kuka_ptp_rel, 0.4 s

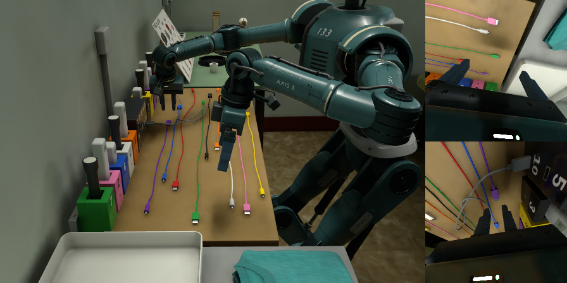R joints 76 34 -80 77 64 -103 137, 545 -270 69, -2 -34 -94, 99 -12 2, 26. L joints 85 74 -74 117 87 -90 34, 428 328 180, 21 -3 -98, 14 99 0, 110. Torso joints 317. Base. Camera 541 1215 638, -9 -90 -43, -99 11 -2

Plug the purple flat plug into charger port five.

R: PTP_REL {A1 -0.95, A2 -0.40, A3 -0.29, A4 -0.52, A5 -1.00, A6 1.22, A7 0.30}
R: GRIP(22.6)
L: PTP_REL {A1 0.00, A2 -0.04, A3 0.00, A4 -0.05, A5 0.00, A6 -0.01, A7 -0.01}
